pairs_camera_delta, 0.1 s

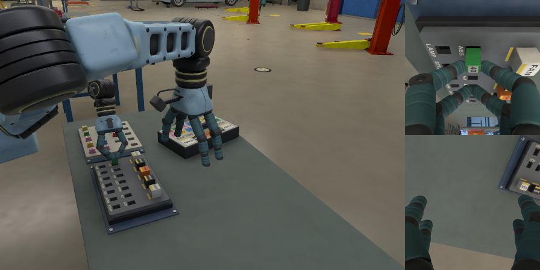R -25 21 672, -2 89 46, -68 -35 64, 112, tips 19 -66 131, 19 66 131, -19 66 131, -19 -66 131. L -288 69 1043, 17 98 5, 91 -18 38, 14, tips 19 16 131, 19 -14 131, -19 -7 128, -19 6 128. Base. Camera 599, 2 -89 -46

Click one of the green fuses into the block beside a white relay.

R: rotation rx=+0.0 ry=+0.0 rz=-0.1 | L: position x=+0 y=+5 z=+2 rotation rx=+0.0 ry=+0.1 rz=+0.0 grip=-14 thumb thumb_x=+0 thumb_y=-7 thumb_z=-3 index index_x=+0 index_y=+11 index_z=-5 middle middle_x=+0 middle_y=+4 middle_z=-2 ring ring_x=+0 ring_y=-3 ring_z=-2 | base forward=+0 left=+0 turn_left=+0.0
